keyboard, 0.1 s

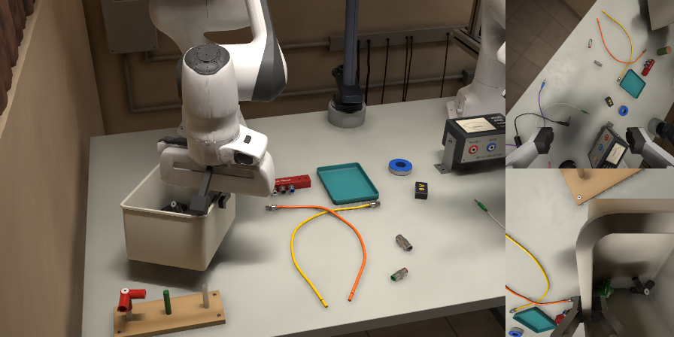R -69 620 849, 2 100 6, -97 0 24, 3. L 470 459 888, -43 90 -5, -71 -30 63, 80. Camera 759, -1 55 84, 100 1 0

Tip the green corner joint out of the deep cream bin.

R> d12 r1 s3 k2 e3 j1 x3
